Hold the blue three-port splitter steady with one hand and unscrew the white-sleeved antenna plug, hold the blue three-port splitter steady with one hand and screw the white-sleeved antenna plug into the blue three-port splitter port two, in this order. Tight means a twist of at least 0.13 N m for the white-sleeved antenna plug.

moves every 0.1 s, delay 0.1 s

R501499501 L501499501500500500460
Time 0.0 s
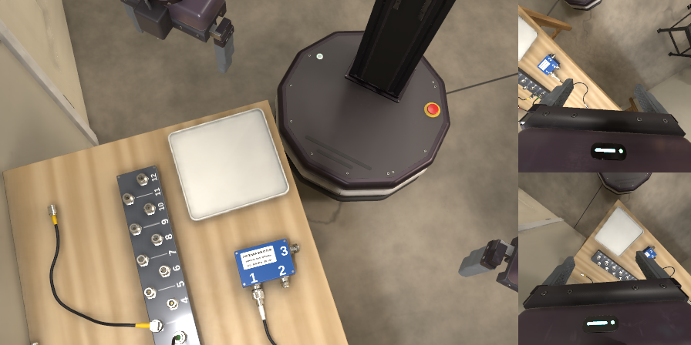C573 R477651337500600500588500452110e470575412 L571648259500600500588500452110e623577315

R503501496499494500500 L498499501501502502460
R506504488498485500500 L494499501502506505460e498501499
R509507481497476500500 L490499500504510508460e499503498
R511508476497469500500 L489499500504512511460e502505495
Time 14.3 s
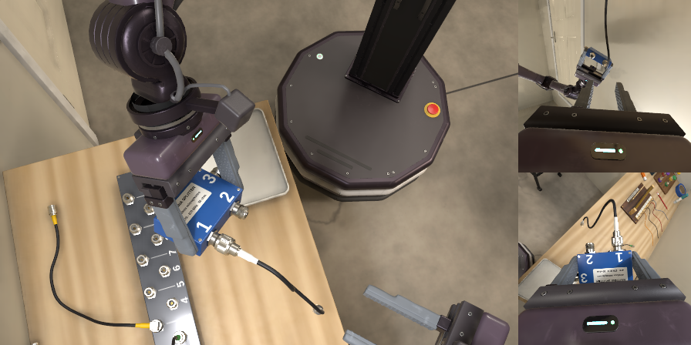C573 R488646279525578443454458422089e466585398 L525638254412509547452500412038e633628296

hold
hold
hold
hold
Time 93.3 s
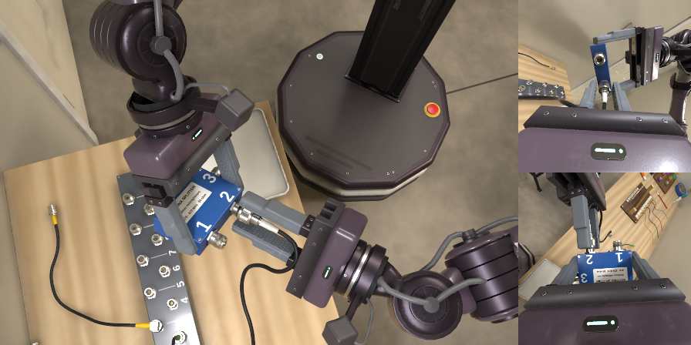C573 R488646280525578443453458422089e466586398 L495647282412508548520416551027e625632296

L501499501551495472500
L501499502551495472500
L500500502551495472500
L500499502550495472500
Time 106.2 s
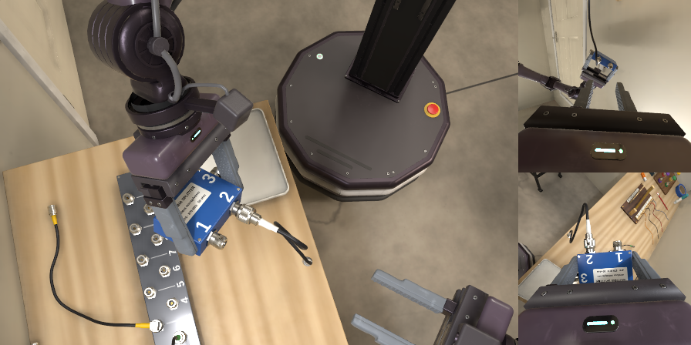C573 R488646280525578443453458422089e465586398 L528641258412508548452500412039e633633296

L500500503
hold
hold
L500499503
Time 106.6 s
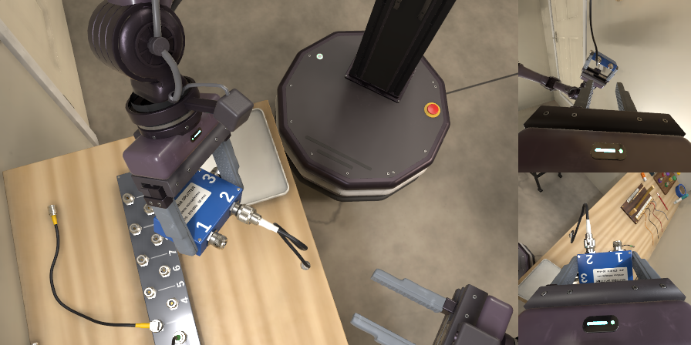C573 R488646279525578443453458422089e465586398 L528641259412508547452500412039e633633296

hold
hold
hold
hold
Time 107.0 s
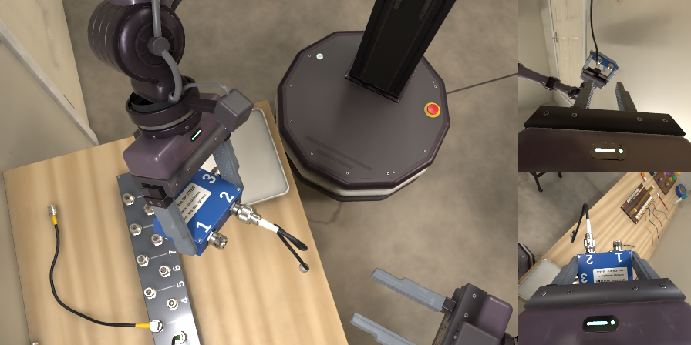C573 R488646280525578443453458422089e465586398 L527641259412508547452500412039e633633296

hold
hold
hold
hold
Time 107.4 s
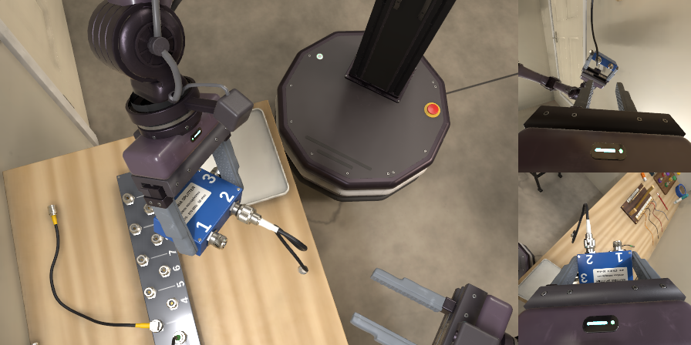C573 R488646279525578443453458422089e465586398 L527641259412508547452500412039e633633296

hold
hold
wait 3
R500498497
R500499492
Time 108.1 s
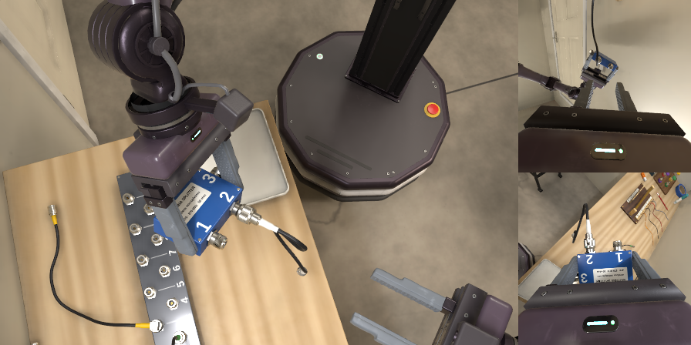C573 R488646279525578443453458422089e466586397 L527641259412508547452500412039e633633296

R500499487
R500499483500501500500
R500498480499502500500
R500498477498502500500
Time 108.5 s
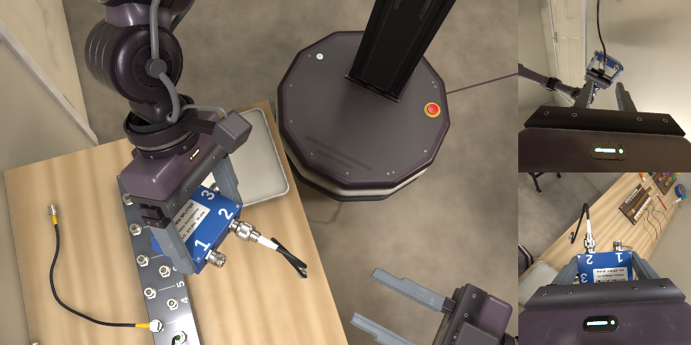C573 R488646273525578443453458422089e468587392 L527641259412508547452500412039e633633296

R500498473498504499500
R500499469498506499500
R500499465497508499500
R501499462496509498500
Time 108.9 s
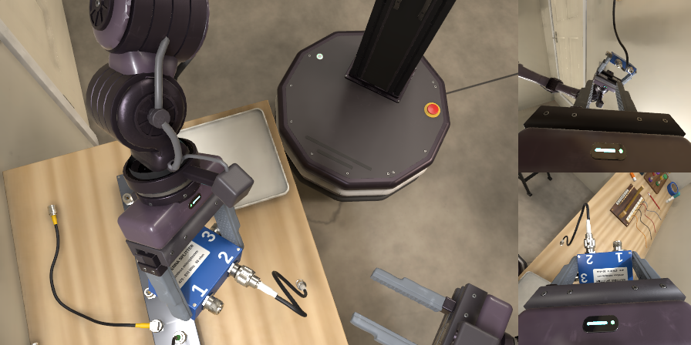C573 R488647261523577440448457426089e473589382 L527641259412508547452500412039e633633297

R501500459494512497500
R501501456493515496500
R503502456492518495500
R504503458491520495500
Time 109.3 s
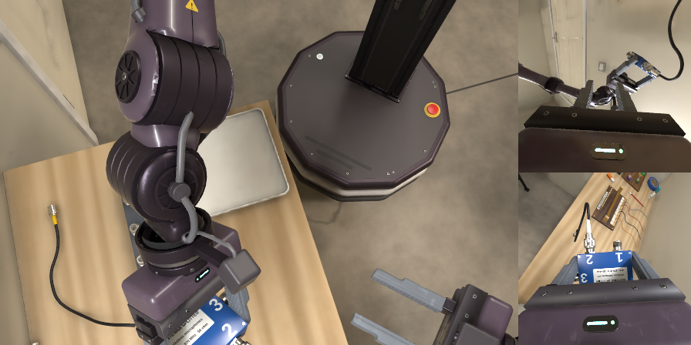C573 R488648239513571430432455442089e486599365 L528641259412508547452500412039e633633297

R504505467489521495500
R504506477489521494500
R503509489494520492500
R503514499500517490500
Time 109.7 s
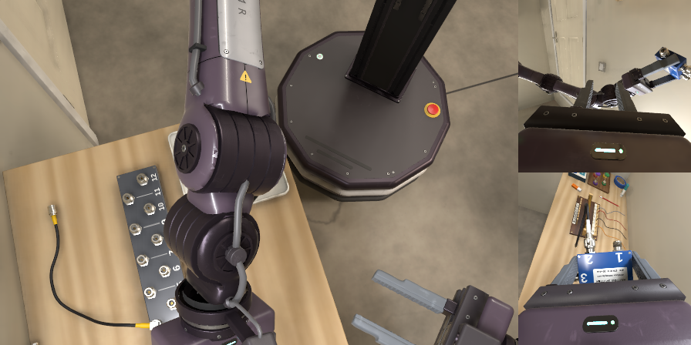C573 R490650226497561421416455469089e493606359 L528641258412508547452500412039e633633297

R505523515506510490500 L500499503
R507530530511504492500
R507533538511501494500
R509533540510500494500
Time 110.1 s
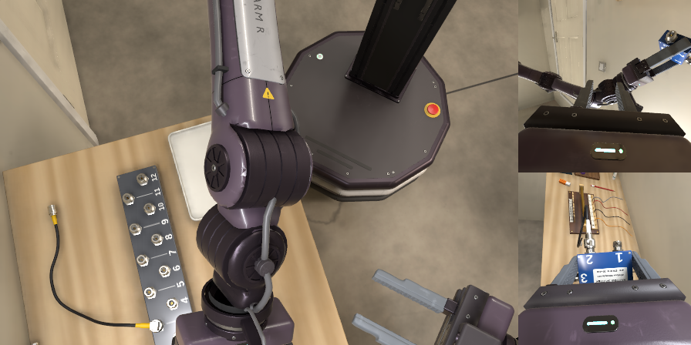C573 R493661230493568427407469481089e493608358 L528641259412508547452500412039e633633297

R510534540509500495500
R510534538509499495500
R510536536509499495500
R509538534510500495500
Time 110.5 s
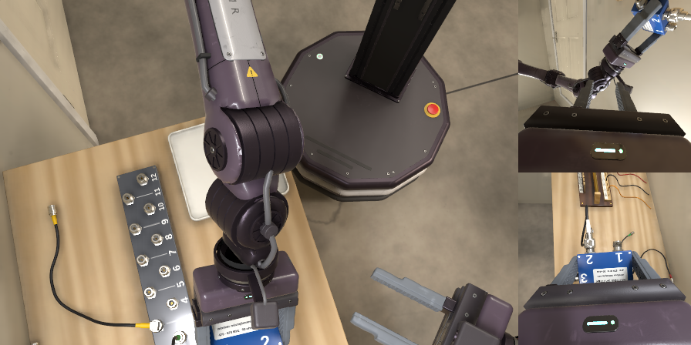C573 R497676246499578437405480477089e482609363 L528641259412508548452500412039e633633297

R508539533509500495500e492512502
R508538531508500495500e493512502
R507536529507500495500
R506534527507500496500
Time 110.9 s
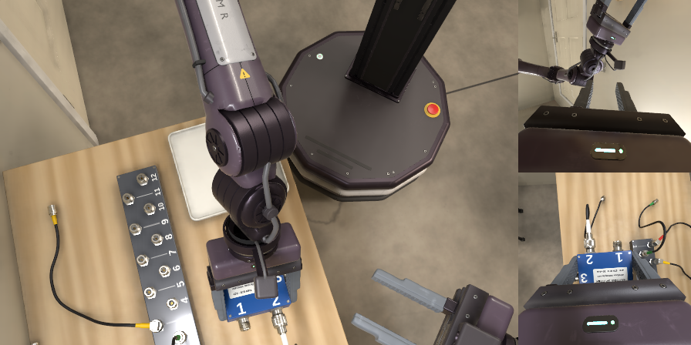C573 R501693260505585448404490475089e477613366 L528641259412508547452500412039e633633297

R505533524506500497500
R505531520505500497500
R503529516505500498500
R502526513504499499500
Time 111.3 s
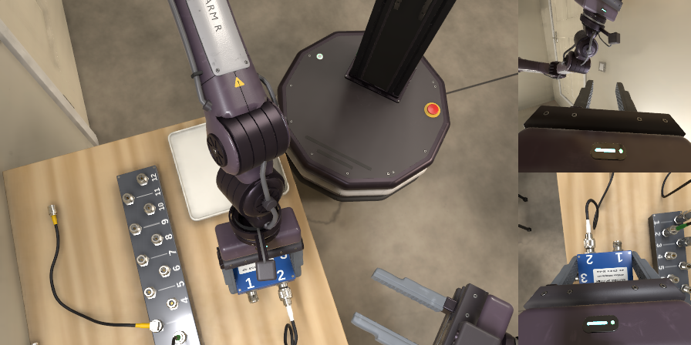C573 R503708269509589456403498475089e473619367 L528641259412508547452500412039e633633297

R502522508502499499500
R501519505
R500516503
R500512502
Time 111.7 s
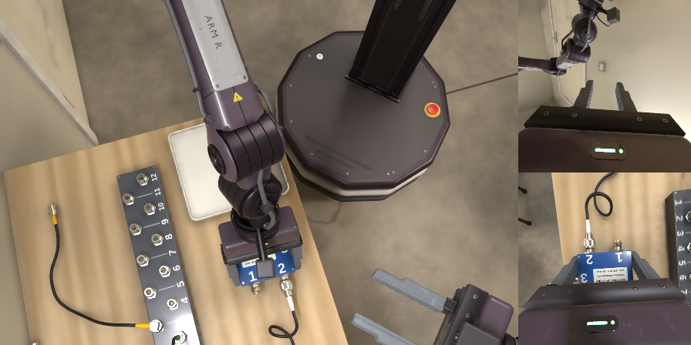C573 R504719273511591459404500474089e474625367 L528641259412508547452500412039e633633297

R500509502
R499505502
R499502501500501500500
hold
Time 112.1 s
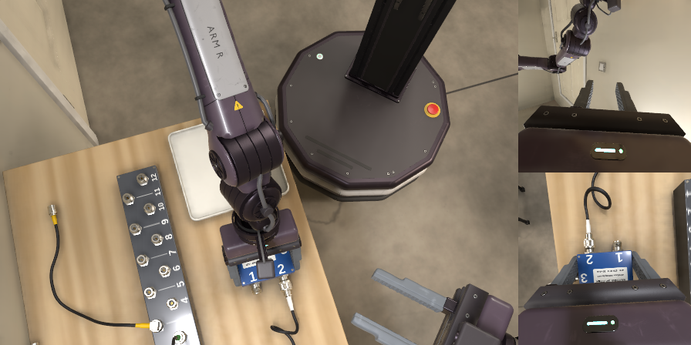C573 R504724273511591459404500474089e474628366 L528641259412508547452500412039e633633297

hold
R500500502500500500519
hold
hold
hold
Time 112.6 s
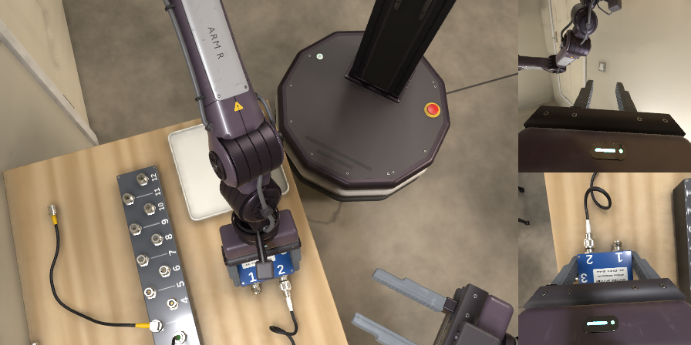C573 R504724273511591459403500474089e474628366 L528641259412508547452500412039e633633296

hold
hold
R500497501
R500488501
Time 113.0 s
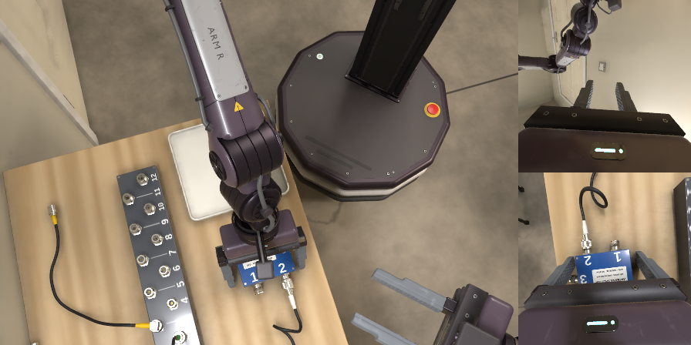C573 R504724273511591459403500474108e474628366 L528641259412508548452500412039e633633296

R500477501
R500467502
R500461502
R499456501
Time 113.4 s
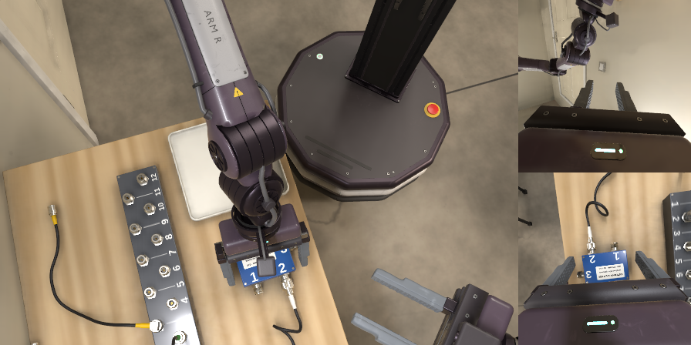C573 R504714273511591459403500474108e473623367 L528641259412508548452500412039e633633297

R499456501e502475503
R500461501e503479502
R500468501
R500482502
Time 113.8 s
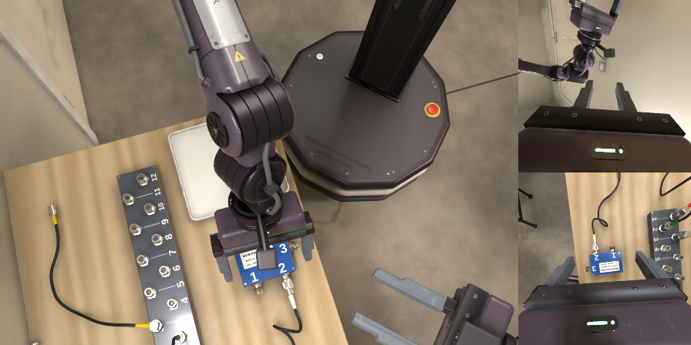C573 R504696273511591459403500474108e472613370 L528641259412508547452500412039e633633296

R499494502
hold
hold
hold
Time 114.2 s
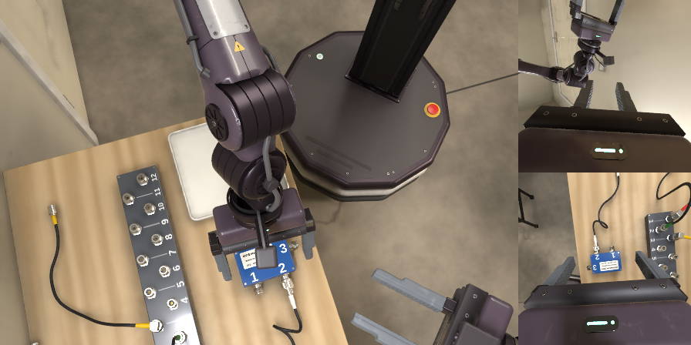C573 R504693273511591459403500474108e472611370 L528641259412508547452500412039e633633296

hold
hold
hold
hold
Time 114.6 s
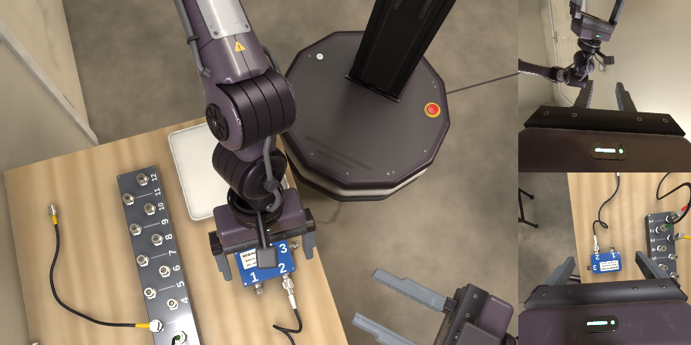C573 R504693273511591459403500474108e472611370 L528641259412508547452500412039e633633296

hold
hold
hold
hold
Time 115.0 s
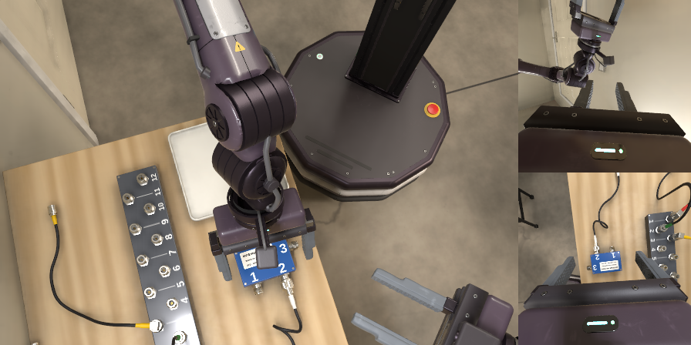C573 R504693273511591459403500474108e472611370 L528641259412508547452500412039e633633296

done
